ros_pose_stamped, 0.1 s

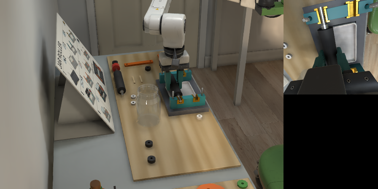R 689 83 63, -1 0 -100, -100 -9 1, 31. Base. Camera 884 1283 796, -6 -84 -54, -100 8 -3
pose: {position: {x: 0.6890, y: 0.0831, z: 0.0633}, orientation: {x: 0.737, y: -0.676, z: -0.003, w: 0.001}}
gripper: {position: 0.0312}
base: {forward: 0.0000, left: 0.0000, turn_left: 0.000}

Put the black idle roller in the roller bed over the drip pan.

pose: {position: {x: 0.6884, y: 0.0828, z: 0.0600}, orientation: {x: 0.736, y: -0.676, z: -0.003, w: 0.001}}
gripper: {position: 0.0462}
base: {forward: 0.0002, left: 0.0002, turn_left: 0.000}
